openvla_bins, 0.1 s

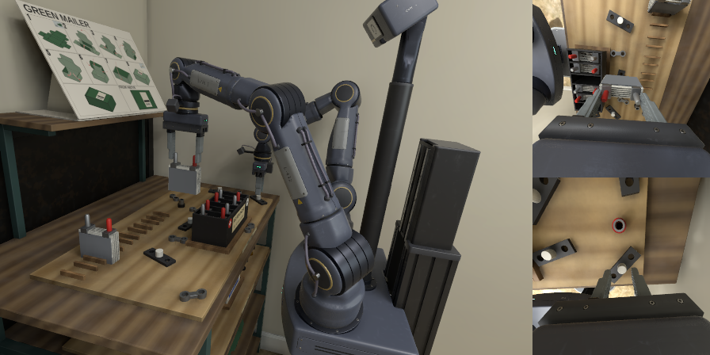R -27 49 1196, -9 95 29, 18 -27 95, 36. L -227 -59 854, -10 95 28, -97 -15 18, 69. Base. Camera 449, 10 -95 -29

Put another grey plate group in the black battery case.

128 128 128 128 128 128 83 149 128 127 128 128 128 136 128 128 128
